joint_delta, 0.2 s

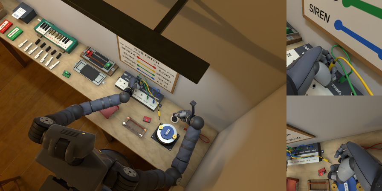R joints 30 36 -10 88 62 -91 62, 560 -263 194, -18 78 -60, 71 -32 -63, 13, tips 18 27 107, 18 66 108, 7 43 74, -10 40 66, -21 39 60. L joints 32 8 -49 67 -25 -47 135, 686 37 67, 61 -53 -59, -63 -78 5, 0, tips 18 -37 104, 19 -55 106, 7 -45 63, -10 -43 56, -22 -42 51. Torso joints 840. Base. Camera 53 -301 1647, 32 17 -93, 51 -86 2

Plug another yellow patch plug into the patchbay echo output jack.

R502499499499499500500500t500500500m500500500r500500500l500500500 L496495499478493511511500t503479489i504520487m500500500r500500499l501501501 T499 B500500500
